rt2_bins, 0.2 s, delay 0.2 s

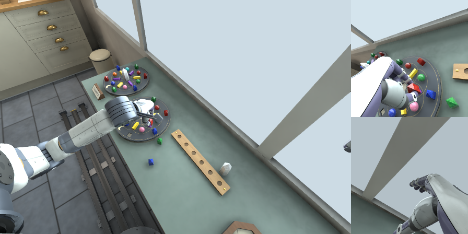R 641 -63 395, 0 0 -100, 100 0 0, 96, tips 15 -12 123, 21 106 124, 4 106 125, -13 107 122, -28 104 102. L 419 395 98, 6 4 -100, -77 -63 -7, 6, tips 15 -31 124, 16 -59 126, 6 -44 67, -10 -42 59, -21 -40 54. Camera 276 11 632, 35 49 -79, 81 -59 -1

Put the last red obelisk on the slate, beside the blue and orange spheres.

0 128 128 128 128 128 128 0 128 128 128 128 128 128 128 128 128 128 128 128 128 128 128 110 160 123 128 127 146 255 128 128 128 128 128 128 128 128 128 128 128 128 128 128 128
